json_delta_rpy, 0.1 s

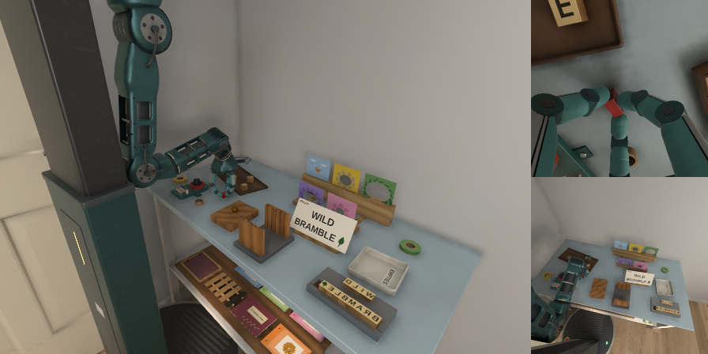R 335 14 27, 0 0 -100, -88 -48 0, 16, tips 0 -20 152, 6 3 153, -19 11 153. Camera -330 -689 538, 72 55 -42, 62 -79 2

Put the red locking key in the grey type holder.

{"arm": {"grip": 0.00, "middle": {"middle_x": 1.1, "middle_y": -0.6, "middle_z": -0.5}}}
